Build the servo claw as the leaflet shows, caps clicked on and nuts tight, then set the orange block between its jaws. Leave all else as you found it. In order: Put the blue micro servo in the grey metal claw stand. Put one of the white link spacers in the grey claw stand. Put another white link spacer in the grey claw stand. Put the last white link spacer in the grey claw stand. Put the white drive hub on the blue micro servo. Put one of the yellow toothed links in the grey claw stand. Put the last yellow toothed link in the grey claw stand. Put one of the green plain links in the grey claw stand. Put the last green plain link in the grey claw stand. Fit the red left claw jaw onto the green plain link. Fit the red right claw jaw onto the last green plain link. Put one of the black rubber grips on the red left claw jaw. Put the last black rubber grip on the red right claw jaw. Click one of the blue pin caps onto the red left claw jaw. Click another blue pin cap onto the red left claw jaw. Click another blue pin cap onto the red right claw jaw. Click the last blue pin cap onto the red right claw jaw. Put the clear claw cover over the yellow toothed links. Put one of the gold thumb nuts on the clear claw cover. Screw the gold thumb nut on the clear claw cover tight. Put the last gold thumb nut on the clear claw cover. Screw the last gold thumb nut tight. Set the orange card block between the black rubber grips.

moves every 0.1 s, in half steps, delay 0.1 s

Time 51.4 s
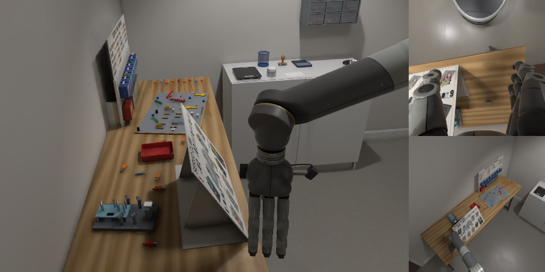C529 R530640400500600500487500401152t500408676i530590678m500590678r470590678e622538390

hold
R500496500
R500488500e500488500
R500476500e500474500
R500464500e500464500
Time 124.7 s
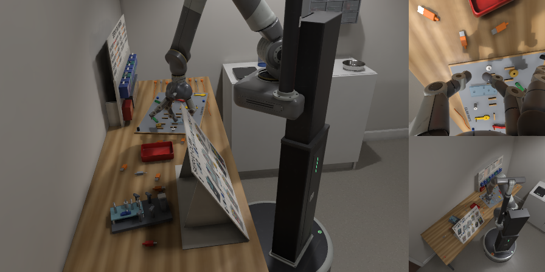C529 R467663589496600501405496531023t500476676i530623659m500522678r470619662e512507568

R532506606
R531506605501500501500e500504559
R529506596e502504552
R524504579501502501500e504504548
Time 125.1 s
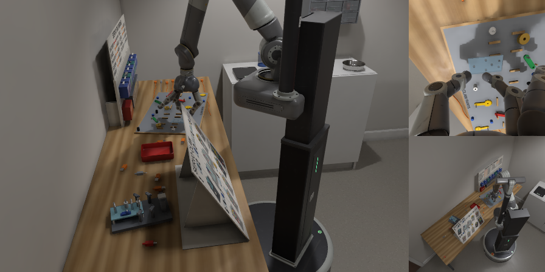C529 R473664612495600501405495530023t500476676i530623659m500522678r470619662e512507583

R517504557e504502537
R513504537503500500500e502502523
R508502523e501502513
R504500513e500500506
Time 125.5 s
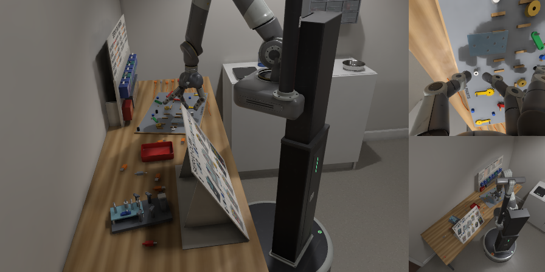C529 R477665623494600502405494530023t500476676i530623659m500522678r470619662e513507592

R501500507
R500500503
hold
hold
hold
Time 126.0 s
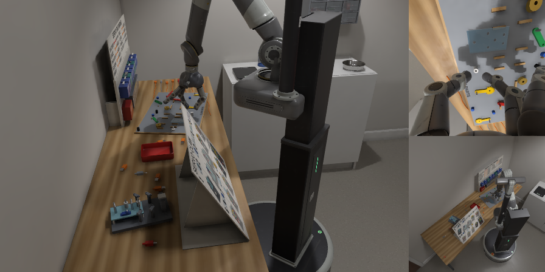C529 R477665625494600502405494531023t500476676i530623659m500522678r470619662e513508593

hold
R501512501
R500524503
R499532501
R500532500
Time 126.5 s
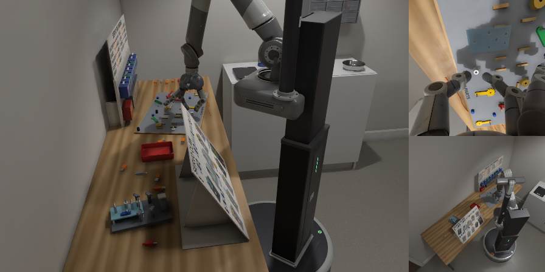C529 R477669625494600502405494531023t500476676i530623659m500522678r470619662e511509595

R500524500
R500516500
R501508499
hold
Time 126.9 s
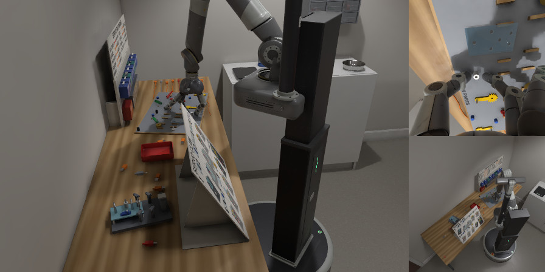C529 R477674625494600502405494531023t500476676i530623659m500522678r470619662e507513598

hold
Rt500503500m500496500
Rt500504500m500495500
Rm500495500
Rt500504500m500495500
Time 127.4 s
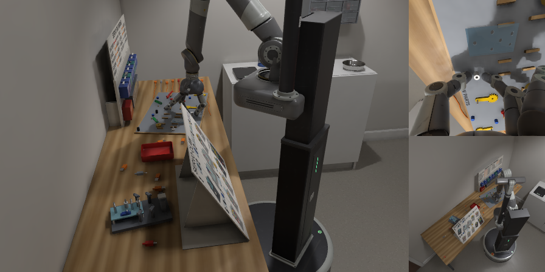C529 R477674625494600502405494531018t500478675i530623659m500519678r470619662e507513599

Rt500504500m500495500
Rt500504500m500495500
Rt500504500m500495500
Rt500502499i500501499m500495498r500505495
